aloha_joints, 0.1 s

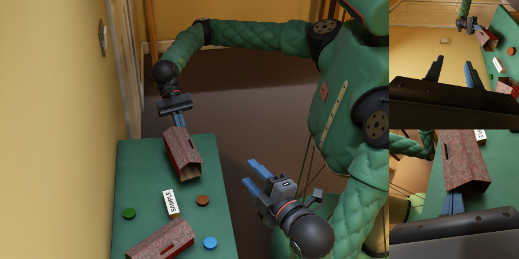R joints 72 47 -69 120 -69 60 -35, 625 -10 66, -16 76 -63, 98 19 -2, 0. L joints 27 22 38 133 -70 96 -114, 508 376 253, 37 -93 0, 19 8 -98, 45. Torso joints 455. Camera 720 1082 1008, -9 -76 -65, -99 15 -3
[0.475, 0.378, 0.658, 2.322, -1.219, 1.669, -1.982, 0.41, 1.254, 0.818, -1.196, 2.097, -1.205, 1.043, -0.607, 0.00, 0.455]

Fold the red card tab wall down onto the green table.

[0.474, 0.377, 0.658, 2.322, -1.218, 1.669, -1.982, 0.41, 1.216, 0.839, -1.207, 2.100, -1.240, 1.019, -0.636, 0.00, 0.455]
